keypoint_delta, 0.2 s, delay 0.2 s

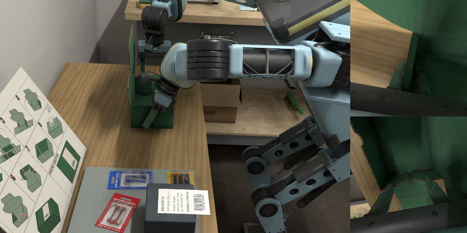R -43 639 1280, 1 100 0, -100 1 -4, 67. L -57 706 1069, -46 87 -18, -2 19 98, 21. Base. Camera 1450, 3 54 84, 100 -5 0

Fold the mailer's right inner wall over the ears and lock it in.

R507478522491501486508500518 L500513499494496492494497502 B500500500
